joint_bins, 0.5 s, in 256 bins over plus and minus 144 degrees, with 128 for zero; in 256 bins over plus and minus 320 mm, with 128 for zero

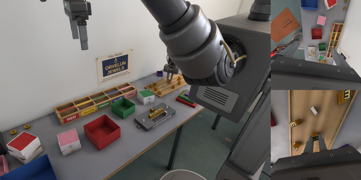R joints 76 39 -109 75 -60 -3 15, 542 -370 39, 0 0 -100, 93 36 0, 17. L joints 157 40 -144 104 -79 44 -151, 447 402 527, 0 0 -100, 96 -27 0, 110. Torso joints 844. Base. Camera -70 665 703, 57 -60 -55, -70 -71 4

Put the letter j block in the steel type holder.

133 129 128 140 123 125 125 0 128 128 128 128 128 128 128 255 128 128 128 128
